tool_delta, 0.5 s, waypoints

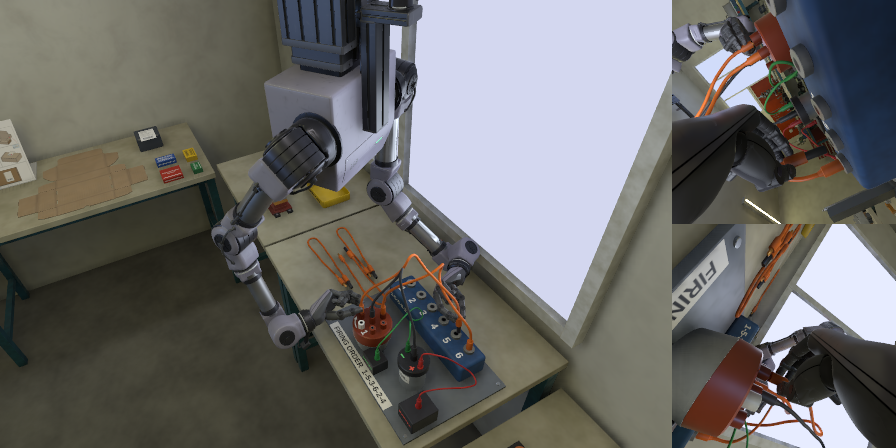R 5 1026 851, 99 -1 -16, 16 -13 98, 6, tips 11 43 123, 22 64 125, 5 65 126, -12 43 56, -28 40 51. L 273 1010 801, 22 14 -96, 97 5 23, 9, tips 14 -33 124, 21 -58 126, 5 -57 126, -12 -43 56, -28 -40 51. Base. Camera 1983, -4 64 77, 100 6 0

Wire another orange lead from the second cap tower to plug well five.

R512497498500501499494t511541473i498476490m500476488r500499500l500499500 L500500500500500500491t502483495i499509497m500509496r500501501l500500500 B500500500
